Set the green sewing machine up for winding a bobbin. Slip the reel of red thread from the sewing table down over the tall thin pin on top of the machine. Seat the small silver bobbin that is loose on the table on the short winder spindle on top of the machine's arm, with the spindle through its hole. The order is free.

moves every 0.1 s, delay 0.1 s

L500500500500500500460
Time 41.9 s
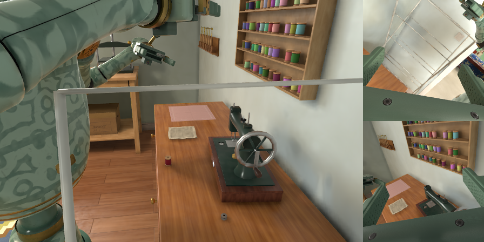C523 R505498388547507588588494453110e447515278 L482535470544508411419461456110e397563495

L502503497500500500460
L505509493500500500460
L509519487502500500469
L514529481504499501500
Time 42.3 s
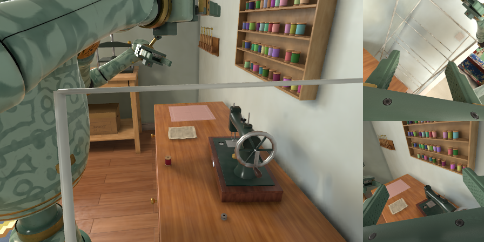C523 R505498388547507588588494453110e447515278 L483538469544508411419461456054e397563494

L518537476506499502500
L521542473509498503500
L523546471512498504500
L523547471514497504500
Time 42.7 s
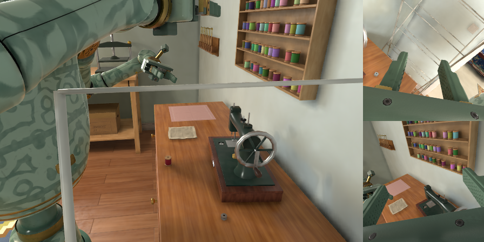C523 R505498388547507588588494453110e447515278 L491554458545518413421463451046e398566492

L523547471514497504500
L522547471514497504500e514506499
L522547472514498504500e518508499
L523547472514498504500
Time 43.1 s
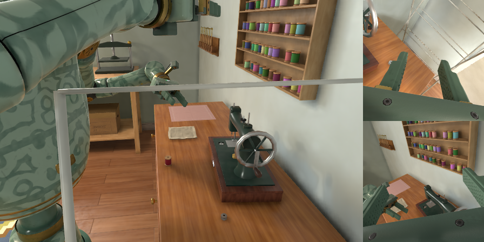C523 R505498388547507588588494453110e447515278 L500573446546537419424470443046e403568491

L523547472514497504500
R499499500 L523547472514497504500
L522546472514497504500e529512492
L522546473514497504500e530514487
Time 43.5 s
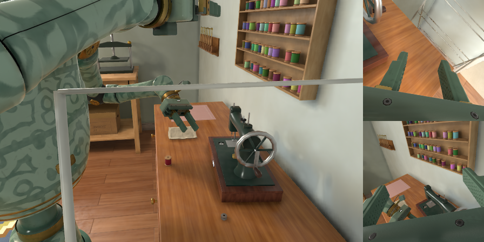C523 R505498388547507588588494453110e447515278 L509593434546554429427478435046e413572491

L522547473514497504500e531515482
L522547473514498504500e532515479
L522547473514498504500e533516474
L522547473514497504500
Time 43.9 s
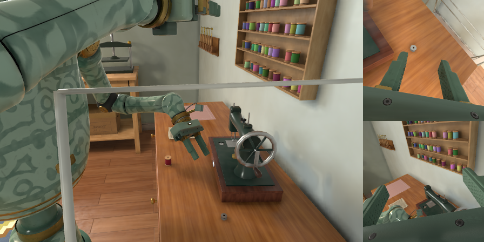C523 R505498388547507588588494453110e447515278 L518612422545569443430488430046e425578484

L522548474513497504500
L521548474512498503500
L519545477510498503500e531504475
L516541480507498502500e528500482
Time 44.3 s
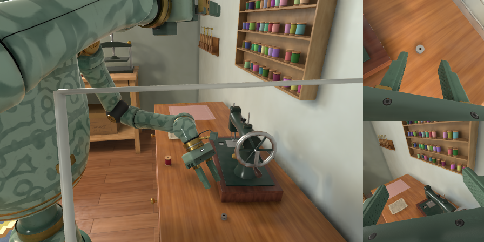C523 R505498388547507588588494453110e447515278 L527632411543580457432497427046e438584470

L512533487e520500485
L507525492
L504514497
L501506499
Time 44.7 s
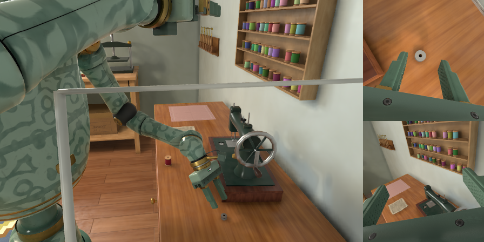C523 R505498388547507588588494453110e447515278 L531644406542582461432500426046e446584463

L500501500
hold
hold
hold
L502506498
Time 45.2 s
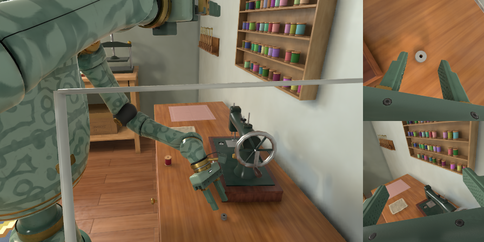C523 R505498388547507588588494453110e447515278 L531645406542582461433500426046e447584462

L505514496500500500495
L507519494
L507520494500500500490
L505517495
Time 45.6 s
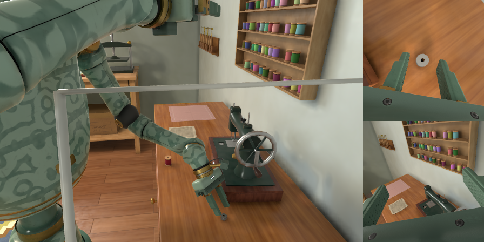C523 R505498388547507588588494453110e447515278 L534651404542582461432500426035e449585459

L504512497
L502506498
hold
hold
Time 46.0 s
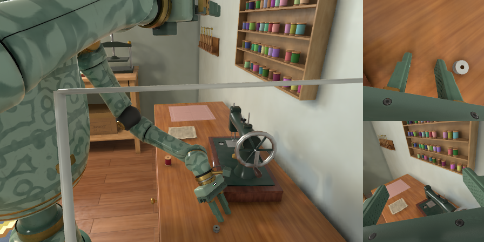C523 R505498388547507588588494453110e447515278 L535656402542582461432500426035e451585454

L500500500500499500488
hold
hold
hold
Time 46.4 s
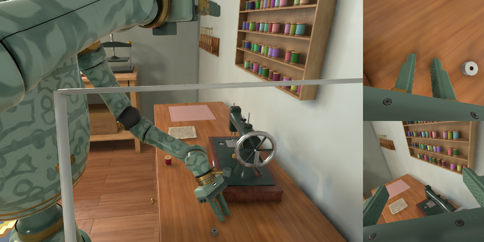C523 R505498388547507588588494453110e447515278 L535656403542582461433500426023e451585454

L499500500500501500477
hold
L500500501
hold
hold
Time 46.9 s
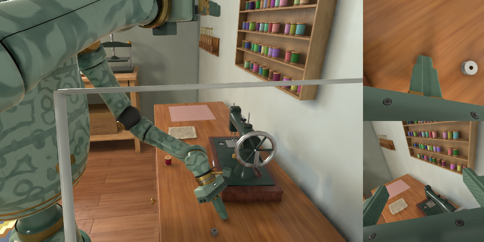C523 R505498388547507588588494453110e447515278 L535656402542582461432500426000e451585454

hold
L498494498501500500540
L495489495501501500540
L487486487500506500531
L480488480500511500500
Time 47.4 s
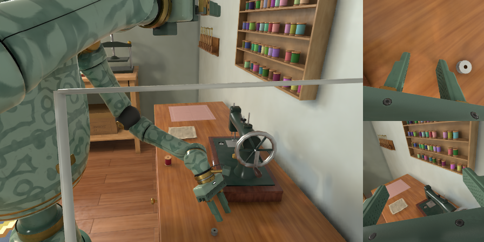C523 R505498388547507588588494453110e447515278 L534653401542582461431500427046e451585455

L477493475500513500500
L477498475499512499500
L481500481499508500500
L487500487500505500500
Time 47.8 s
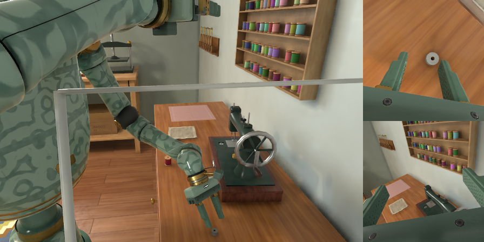C523 R505498388547507588588494453110e447515278 L524651392535582454420500440046e449585457

L494499493
hold
hold
hold
L503505498500500500497
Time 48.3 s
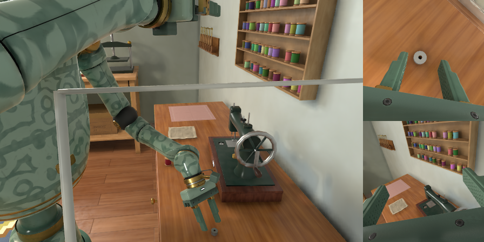C523 R505498388547507588588494453110e447515278 L522651389533582454419500442046e448586457

L506510496500500500489
L506511494
L505509496
L503505497
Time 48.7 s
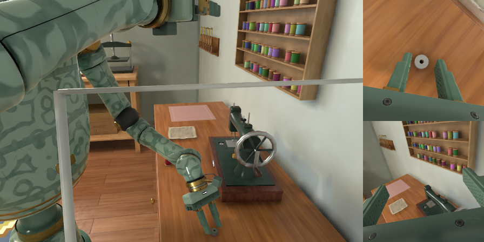C523 R505498388547507588588494453110e447515278 L524654388533582454418500442035e450586453

hold
hold
L499500501500500500488
hold
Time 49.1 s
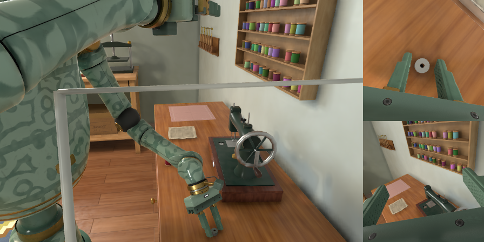C523 R505498388547507588588494453110e447515278 L525656387533582453418500442035e451586452

hold
hold
L500500500500500500477
hold
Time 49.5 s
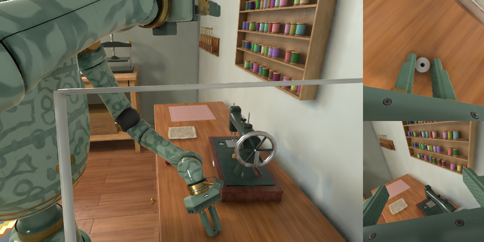C523 R505498388547507588588494453110e447515278 L525656387533582453418500442019e451586452

hold
hold
L500493500e497501501
L500484502
L500474508
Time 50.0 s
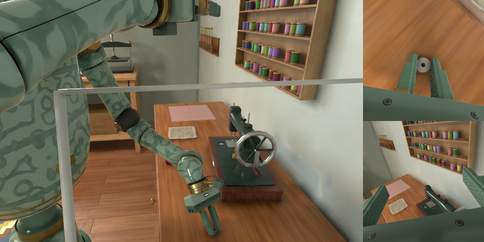C523 R505498388547507588588494453110e447515278 L525654387533582453418500442019e450586452

L501467516500499500500
L503463527499496500500
L504463536500493500500
L504464542500490500500
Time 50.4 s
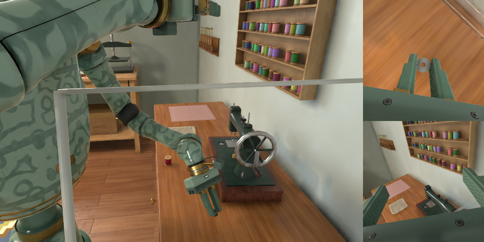C523 R505498388547507588588494453110e447515278 L526641396535582455421500439019e449584461

L504466544500489500500e490491530
L506468545500488500500
L507468545500487501500
L507468545500487501500
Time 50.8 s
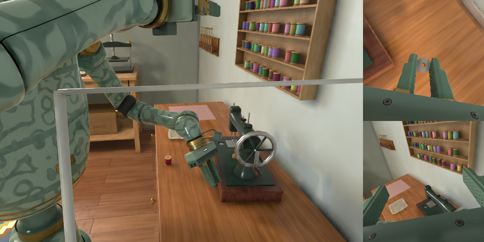C523 R505498388547507588588494453110e447515278 L528627414542582461432500427019e445580474

L508468545500488500500
L509468545500488500500
L510468545500488500500
L511468544500487500500e498485518
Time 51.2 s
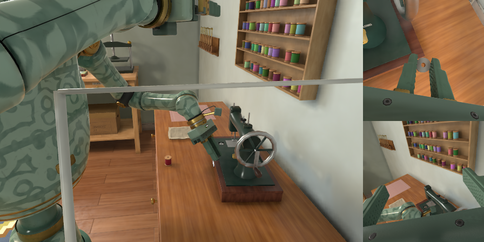C523 R505498388547507588588494453110e447515278 L532613432548582469447500416019e443573486

L512469544500487500500e501480521
L512469544500488500500e504475524
L514469544500488500500
L517470544500488500500
